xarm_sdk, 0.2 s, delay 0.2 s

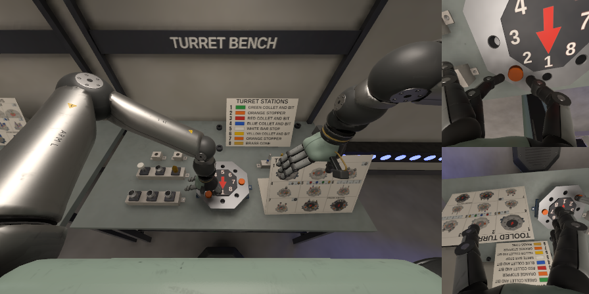R 373 -265 354, 0 0 -100, 0 100 0, 126, tips 0 -75 145, 23 74 147, 0 74 147, -23 74 147. L 407 58 104, 3 2 -100, -29 -96 -3, 37, tips 0 28 145, 23 -100 131, 0 -27 147, -23 -97 133. Base. Head 0 50. Camera 132 -2 751, 64 0 -77, 0 -100 0
right.set_servo_cartesian([372.5, -264.7, 354.2, 179.9, -0.1, 180.0])
right.set_gripper_position(850)
right.move_thumb(0.0, -75.3, 145.1)
right.move_index(23.0, 73.7, 146.7)
right.move_middle(0.0, 73.7, 146.7)
right.move_ring(-23.0, 73.7, 146.7)
left.set_servo_cartesian([407.1, 57.5, 104.0, -178.5, -1.2, -16.9])
left.set_gripper_position(249)
left.move_thumb(0.0, 28.0, 144.9)
left.move_index(23.0, -100.2, 131.4)
left.move_middle(0.0, -26.6, 146.5)
left.move_ring(-23.0, -97.5, 133.3)
base.move(0.0, 0.0, 0.0)
head.move(0.0, 50.0)

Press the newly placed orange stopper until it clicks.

right.set_servo_cartesian([372.5, -264.8, 354.1, 180.0, -0.1, 180.0])
right.move_index(23.0, 73.6, 146.8)
right.move_middle(0.0, 73.6, 146.8)
right.move_ring(-23.0, 73.6, 146.8)
left.set_servo_cartesian([407.2, 58.6, 97.4, -178.5, -1.2, -16.9])
left.set_gripper_position(154)
left.move_thumb(0.0, 20.5, 144.9)
left.move_index(23.0, -102.2, 129.1)
left.move_middle(0.0, -18.9, 146.5)
left.move_ring(-23.0, -102.3, 129.3)
base.move(-0.1, -0.1, 0.0)
head.move(0.1, 49.9)
